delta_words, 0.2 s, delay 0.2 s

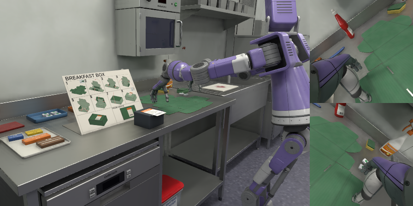R 318 382 1857, 13 99 -10, -77 16 61, 73, tips 15 5 125, 21 94 126, 4 92 125, -12 94 121. L 46 384 1524, 14 98 -11, 77 -18 -61, 78, tips 15 0 124, 21 -93 125, 4 -93 125, -12 -94 122. Base. Camera 1344, 0 26 97, 100 -1 0

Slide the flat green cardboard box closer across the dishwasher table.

R left 2 down 3 tipaway 0 open 5t500495499i500500499m500501500r500500500 L left 1 down 1 near 1 tipaway 0 open 1t500500500i500500500m500501500r500500500 B500500500
